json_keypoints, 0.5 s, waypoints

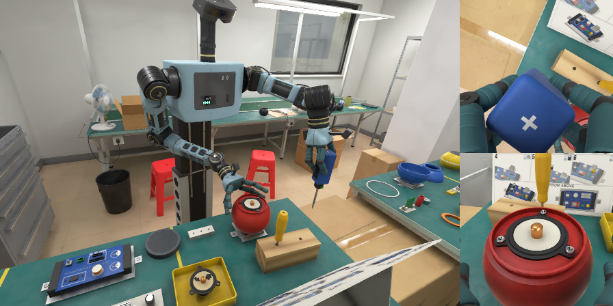R 432 -55 114, 95 -1 -31, -1 -100 0, 112, tips 19 -83 120, 19 83 120, -19 83 120, -19 -83 121. L 577 109 281, 26 8 -96, 20 -98 -3, 29, tips 20 21 129, 19 -24 131, -19 -15 129, -19 12 127. Base. Camera 897 -499 614, -72 54 -43, 58 81 4
{"right": {"points": [318.5, -53.5, 152.0, 433.3, 11.0, 114.6, 431.6, -120.7, 114.2], "thumb": [18.8, -83.3, 120.2], "index": [18.6, 82.7, 120.5], "middle": [-18.6, 82.9, 120.5], "ring": [-18.6, -83.4, 120.5]}, "left": {"points": [546.5, 99.4, 396.3, 582.2, 84.4, 280.1, 572.5, 132.8, 281.4], "thumb": [19.6, 21.4, 129.1], "index": [18.6, -24.3, 130.5], "middle": [-18.6, -15.1, 128.6], "ring": [-18.6, 12.4, 126.9]}, "base": [0.0, 0.0, 0.000]}

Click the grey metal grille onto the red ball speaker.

{"right": {"points": [305.7, -131.0, 215.3, 396.9, -55.2, 147.1, 411.5, -186.1, 148.3], "thumb": [18.8, -84.2, 119.4], "index": [18.6, 84.0, 119.4], "middle": [-18.6, 82.8, 120.5], "ring": [-18.6, -83.8, 120.1]}, "left": {"points": [546.2, 100.0, 394.7, 581.2, 92.9, 278.8, 573.9, 127.0, 279.8], "thumb": [17.6, -0.8, 120.1], "index": [18.6, 12.5, 112.5], "middle": [-16.6, 11.5, 113.4], "ring": [-18.6, -10.0, 114.7]}}
